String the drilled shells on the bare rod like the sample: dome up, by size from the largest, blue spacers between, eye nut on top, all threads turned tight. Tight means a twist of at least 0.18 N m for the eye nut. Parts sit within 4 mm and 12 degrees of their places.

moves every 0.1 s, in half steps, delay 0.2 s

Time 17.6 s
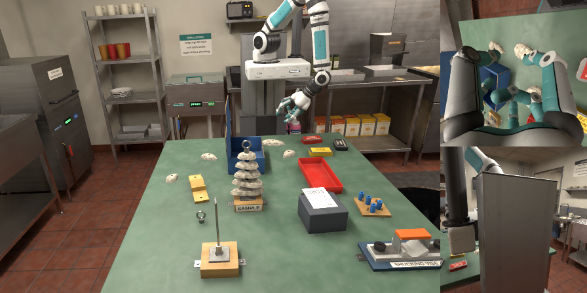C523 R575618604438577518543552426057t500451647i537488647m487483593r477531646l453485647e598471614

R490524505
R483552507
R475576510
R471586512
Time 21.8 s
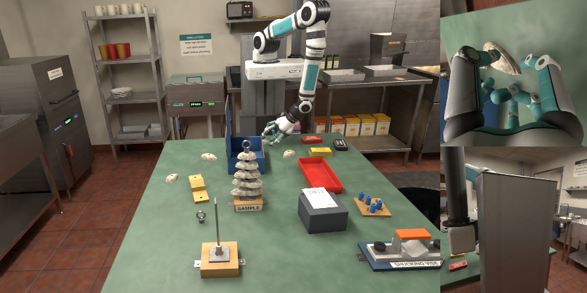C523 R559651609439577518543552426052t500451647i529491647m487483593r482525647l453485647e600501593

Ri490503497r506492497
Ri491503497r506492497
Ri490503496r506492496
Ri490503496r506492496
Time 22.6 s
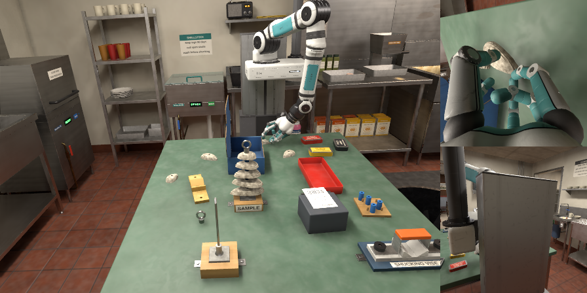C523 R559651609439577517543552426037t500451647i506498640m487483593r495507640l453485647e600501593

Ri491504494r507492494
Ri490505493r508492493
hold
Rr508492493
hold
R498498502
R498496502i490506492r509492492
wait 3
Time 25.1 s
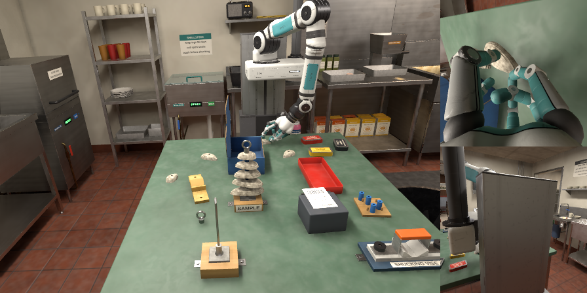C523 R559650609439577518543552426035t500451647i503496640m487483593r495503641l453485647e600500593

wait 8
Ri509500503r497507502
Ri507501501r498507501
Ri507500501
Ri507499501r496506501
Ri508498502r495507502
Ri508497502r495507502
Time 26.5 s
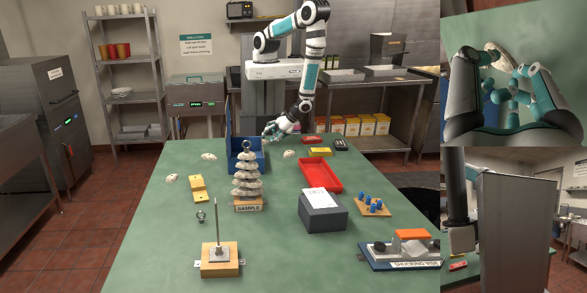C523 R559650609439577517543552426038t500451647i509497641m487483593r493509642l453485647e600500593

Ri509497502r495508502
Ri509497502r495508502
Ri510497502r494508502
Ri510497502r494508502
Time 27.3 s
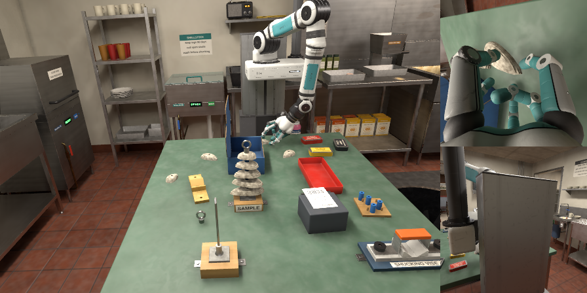C523 R559650609439577517543552426053t500451647i530490646m487483593r481526646l453485647e600500593

R528464494
R532458494
R528462494
R516478497502502502500
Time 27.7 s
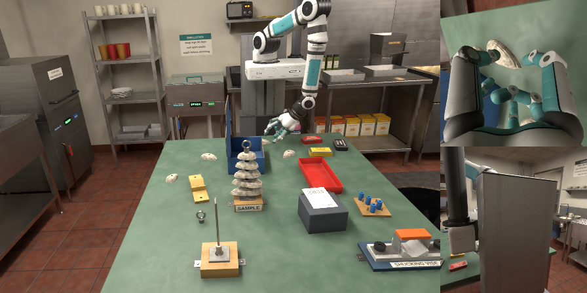C523 R562646608438577517543551426056t500451647i536488646m487483593r478531646l453485647e601496596

hold
R498500500500500500500
hold
R498498502
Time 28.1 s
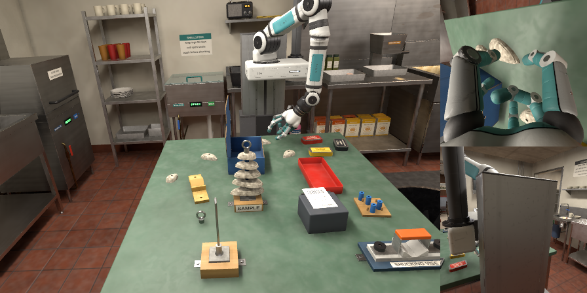C523 R566641607438576518543552426057t500451647i537488646m487483593r478531646l453485647e602491599

hold
R494496502
R480484506
R463474511500502500500
R443482518500504500500
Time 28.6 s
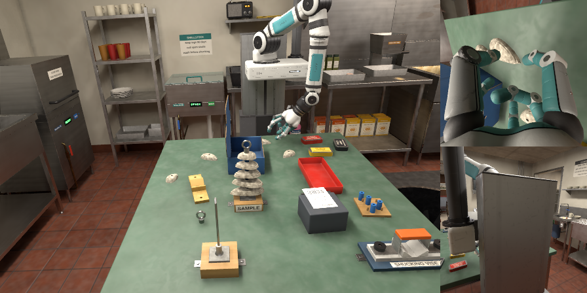C523 R566641607438576518543552426057t500451647i537488646m487483593r478531646l453485647e602491599

R435496521500504500500
R447512518
R465522513
R485516507
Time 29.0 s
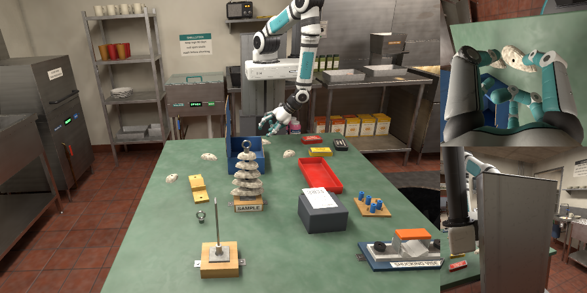C523 R554638611439577520541552425057t500451647i537488646m487483593r478531646l453485647e594488597

R496504504
R498498502
hold
hold
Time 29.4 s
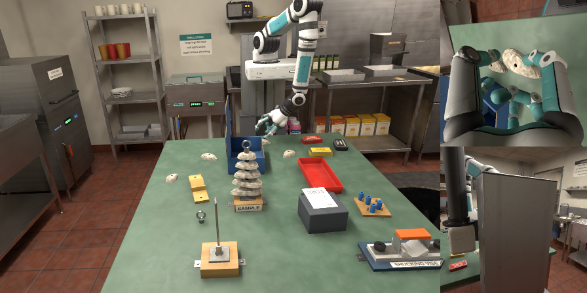C523 R551641612439576520541552425057t500451647i537488646m487483593r478531646l453485647e592491594

hold
R485514507
R473530510500498498500
R469532510
R473528510
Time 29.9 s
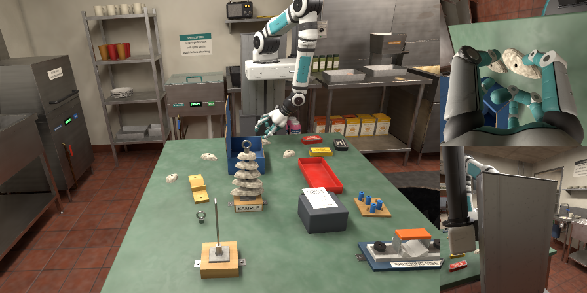C523 R550641612439576520541552425057t500451647i537488646m487483593r478531646l453485647e591493593

R481526508
R484520505
R490510505
hold
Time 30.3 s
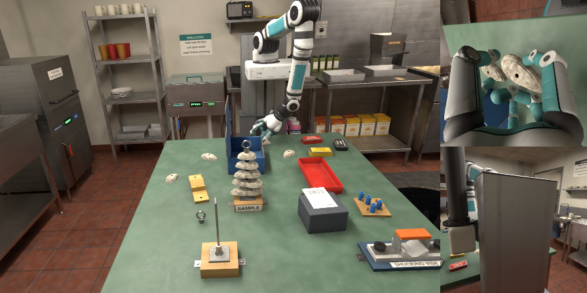C523 R544648614439577519542552426057t500451647i537488646m487483593r478531646l453485647e587500588

R498500502
hold
Ri493502501r504494501
Ri494502502r504495502
Ri492503500r505493500
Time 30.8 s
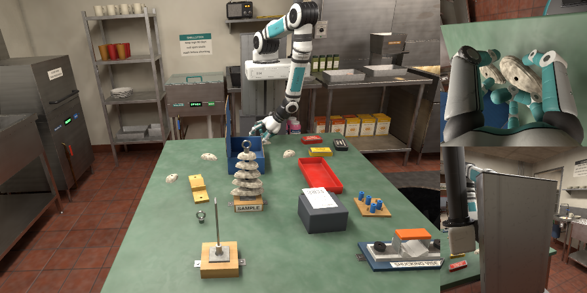C523 R543651615439577519542552426057t500451647i537488646m487483593r478531646l453485647e586502587

Ri490503498r506492498
Ri489504497r507490497
Ri489504497r507490497
Ri489505496r508491496
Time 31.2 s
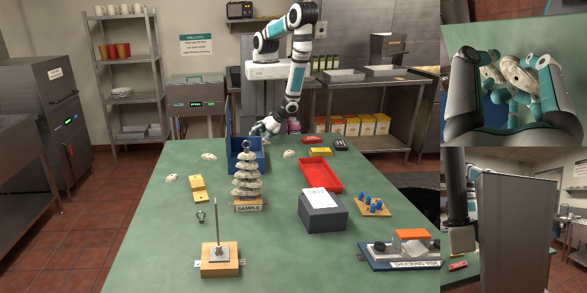C523 R543651615439577519542552426052t500451647i530490648m487483593r481526648l453485647e586502587

hold
Ri490506496
hold
Rr509493496
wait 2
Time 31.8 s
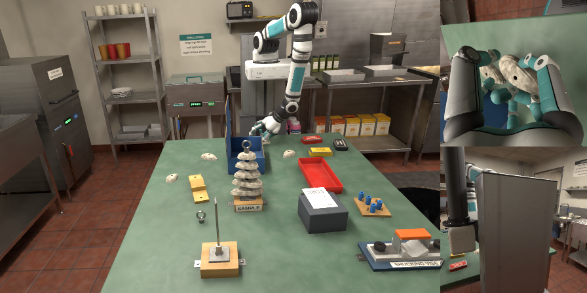C523 R543651615439577519542552426051t500451647i529489648m487483593r481523648l453485647e586502587

R498470502
R498440502
R498418502
R498406502
R498416502
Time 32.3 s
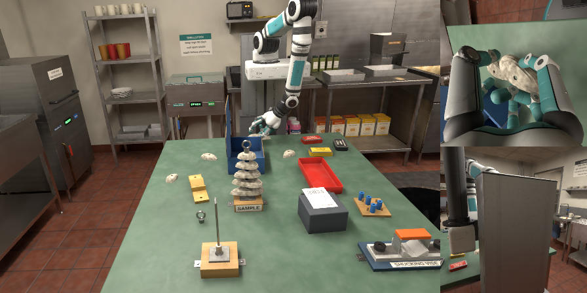C523 R543642615439577519542552426051t500451647i529489648m487483593r481523648l453485647e585495589

R498438502
R498466500
hold
hold
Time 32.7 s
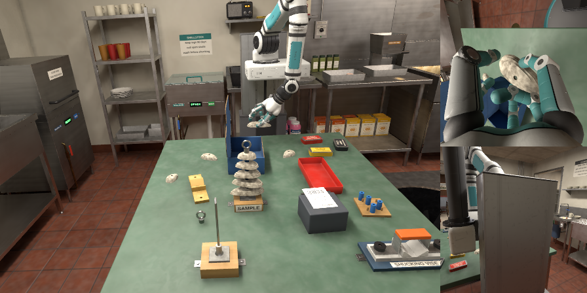C523 R543626615439577519542551425051t500451647i529489648m487483593r481523648l453485647e582477600

hold
hold
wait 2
B497497503
B494493507
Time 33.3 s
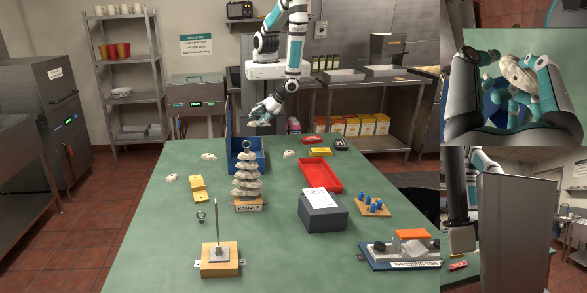C523 R543625614439577519542552426051t500451647i529489648m487483593r481523648l453485647e581476601

B491490510
B489487512
B486484515
B483481519
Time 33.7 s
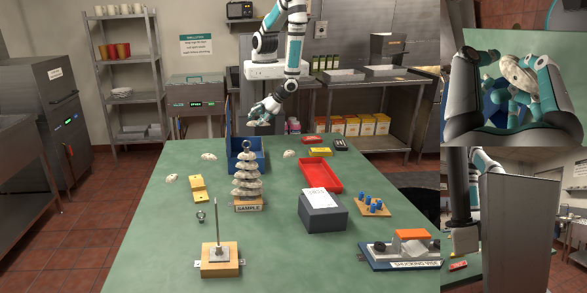C523 R542626616439577518543552426051t500451647i529489648m487483593r481523648l453485647e580475604

B480478522
B478475525
B476472528
B473469530
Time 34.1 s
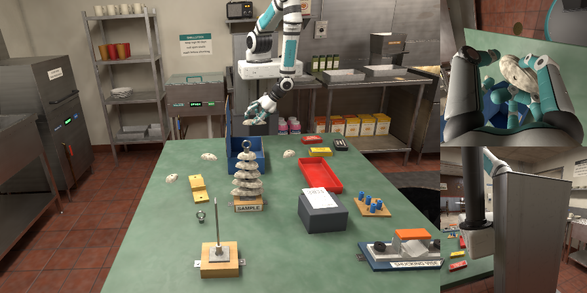C523 R538626622438577515547552429051t500451647i529489648m487483593r481523648l453485647e576475612

B471467533
B469465535
B467462538
B465459540
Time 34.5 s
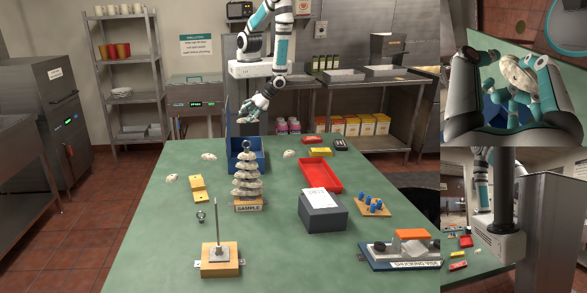C523 R529626633437577509554552434051t500451647i529489648m487483593r481523648l453485647e569476626

B464457541
B463456543
B461454545
B460453546
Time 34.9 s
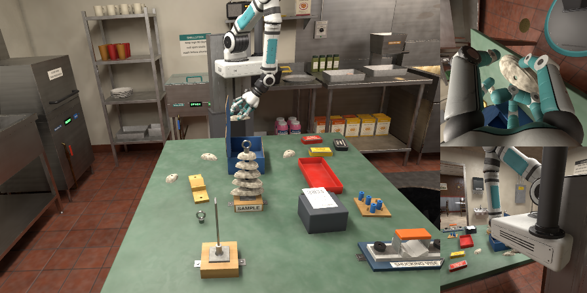C523 R519625643436577502561552440051t500451647i529489648m487483593r481523648l453485647e557476642

R496498502 B459452547
B458450549
B457449550
B457449550
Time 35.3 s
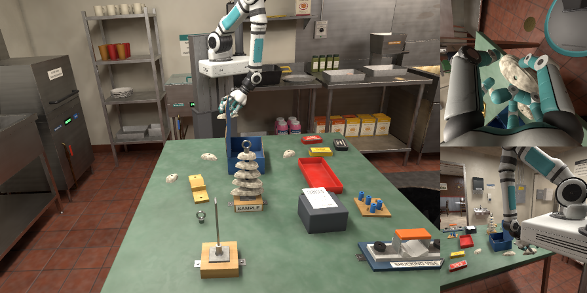C523 R501625656437577492569552450051t500451647i529489648m487483593r481523648l453485647e542476660

B457449550
B457448550
B457448550
B457449550
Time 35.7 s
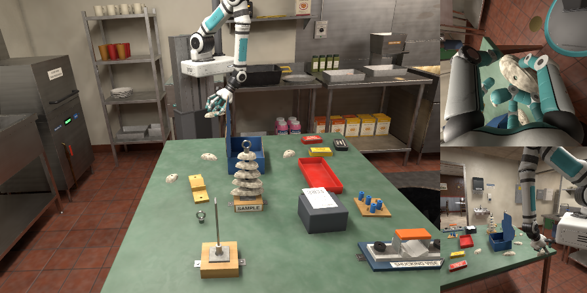C523 R483625666439577482576552462051t500451647i529489648m487483593r481523648l453485647e522475676

B457450549
B458450548
B459451548
B460452547
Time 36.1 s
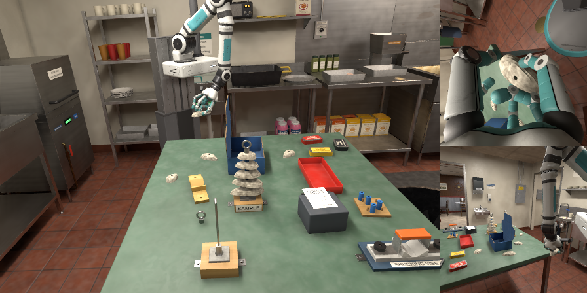C523 R462625673442577473581552474051t500451647i529489648m487483593r481523648l453485647e500475689

B461454545
B462455544
B463457542
B464459540
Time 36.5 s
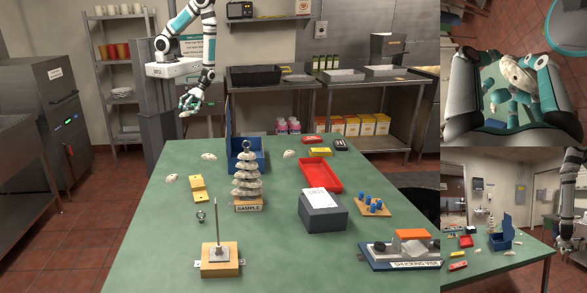C523 R445625676446577466584552484051t500451647i529489648m487483593r481523648l453485647e478476697

B466461538
B469463536
B471466534
B473469531
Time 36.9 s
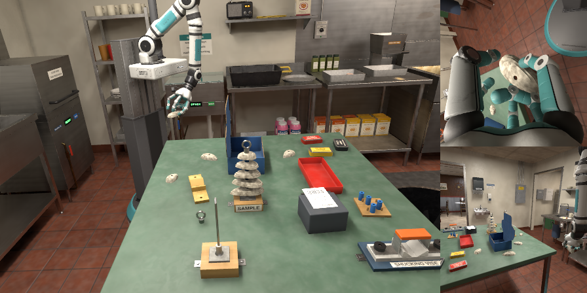C523 R427625677451577459585552495051t500451647i529489648m487483593r481523648l453485647e457476703

B475471529
B477474526
B479477523
B482480520
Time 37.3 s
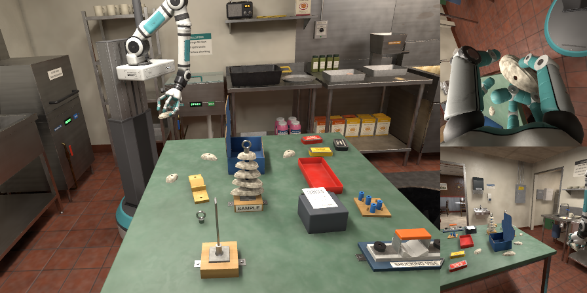C523 R412625676456577454585552505051t500451647i529489648m487483593r481523648l453485647e441476705

B485483517
B488486513
B491489510
B493493508
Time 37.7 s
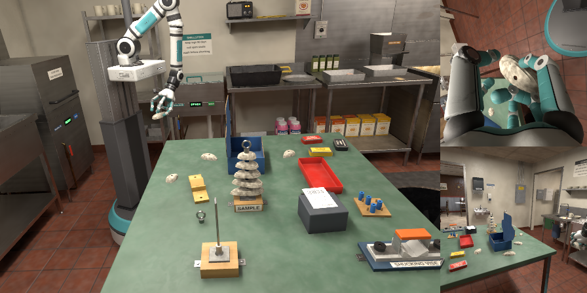C523 R404625675459577451585552510051t500451647i529489648m487483593r481523648l453485647e431476705

B496496505
hold
hold
hold
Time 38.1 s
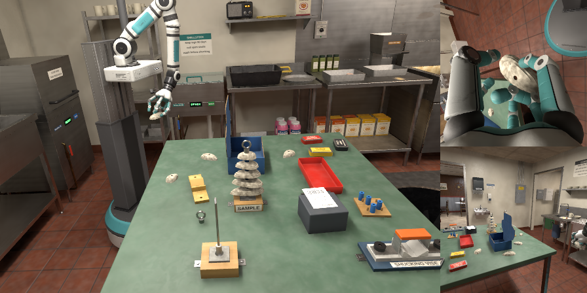C523 R400625674460577450585552513051t500451647i529489648m487483593r481523648l453485647e427476705

B500496502
B500489504
B500481507
B499472511
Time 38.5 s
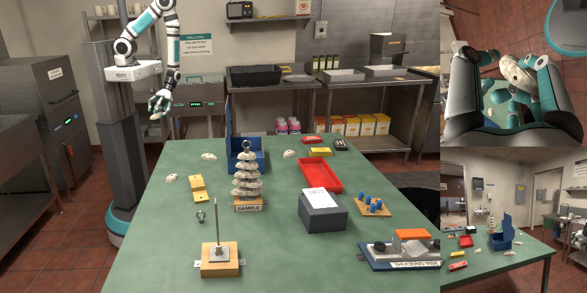C523 R401625674460577450584552513051t500451647i529489648m487483593r481523648l453485647e427475705

B500464515
B500457517
B500451519
B500445522
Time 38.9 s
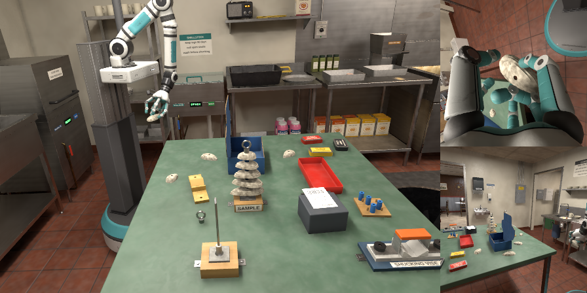C523 R398625666462577449584552515051t500451647i529489648m487483593r481523648l453485647e423475696

B501441524
B501437525
B501434526
B501432528
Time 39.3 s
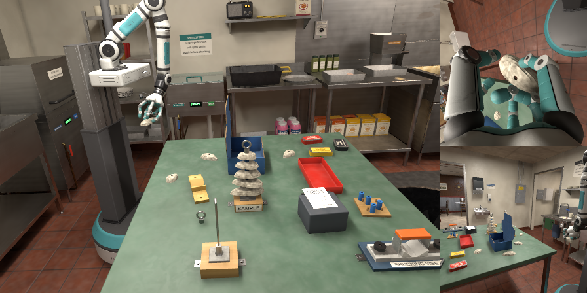C523 R392625646465577446583552521051t500451647i529489648m487483593r481523648l453485647e415475679

B501431528
B501432527
B501433527
B501436526
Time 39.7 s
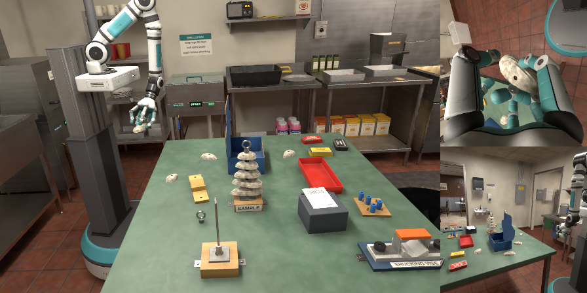C523 R387625622470577443581552528051t500451647i529489648m487483593r481523648l453485647e408475657

B500440524
B500444522
B500449520
B501456518
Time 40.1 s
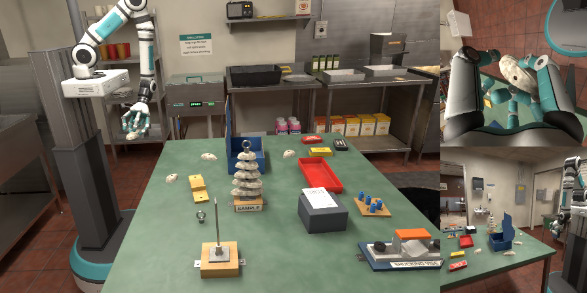C523 R385625598475577441578552534051t500451647i529489648m487483593r481523648l453485647e402476635

B500464515
B500471512
B500479508
B500487505
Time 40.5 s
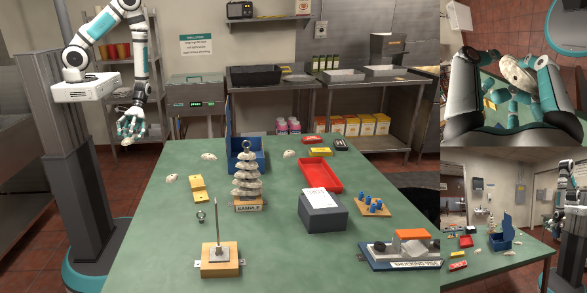C523 R384626581478577440576552539051t500451647i529489648m487483593r481523648l453485647e400475620

hold
hold
B500500500
B501498500
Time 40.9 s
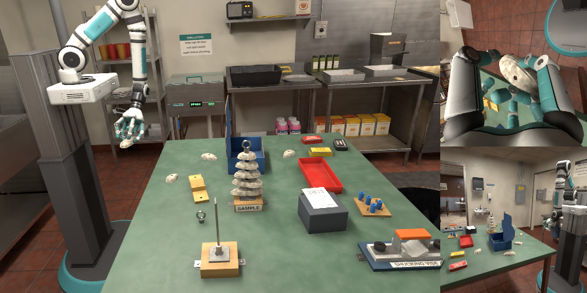C523 R384626576479577440575552540051t500451647i529489648m487483593r481523648l453485647e399475615

B505493500
B510487500
B516480500
B521475500
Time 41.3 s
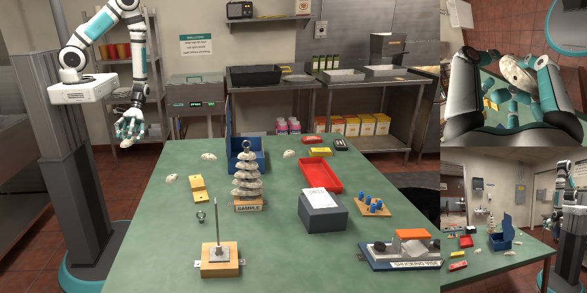C523 R385625576479577439576552540051t500451647i529489648m487483593r481523648l453485647e400475614

B525469500
B528464500
B532460500
B535457500
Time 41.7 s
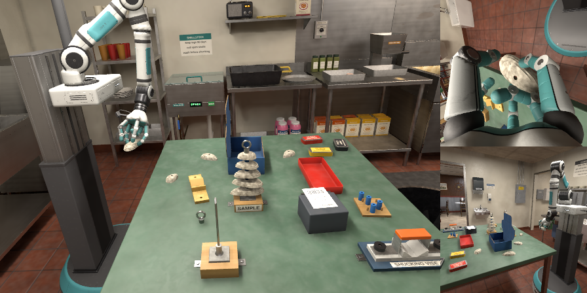C523 R393625565479577440576552540051t500451647i529489648m487483593r481523648l453485647e408475602

B538453500
B540450500
B542448499
B543447499
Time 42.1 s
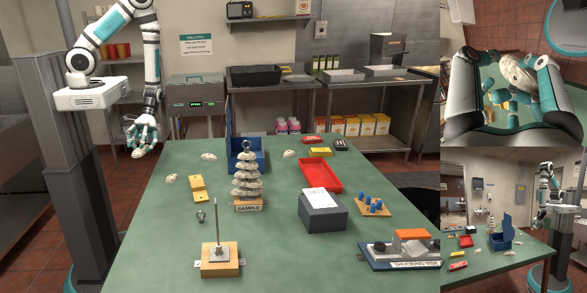C523 R408625545479577440576552540051t500451647i529489648m487483593r481523648l453485647e423475583

B544446500
B544446500
B543447500
B541449500
